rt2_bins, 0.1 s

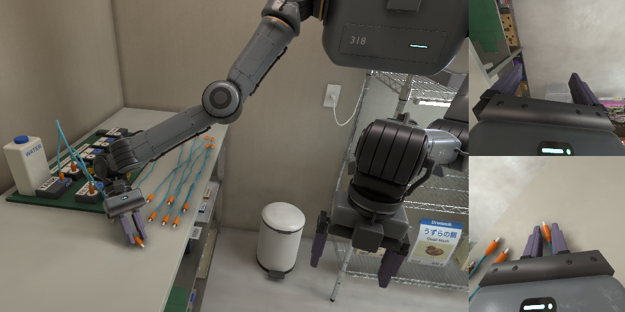R 439 -516 20, 38 60 -70, 84 -54 0, 22. L 534 -31 226, 0 0 -100, 0 100 0, 94. Base. Camera 905 -124 590, -84 -25 -48, -32 95 6

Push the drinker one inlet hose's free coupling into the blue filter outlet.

0 128 128 128 128 128 128 255 128 128 128 128 128 128 0 128 128 128
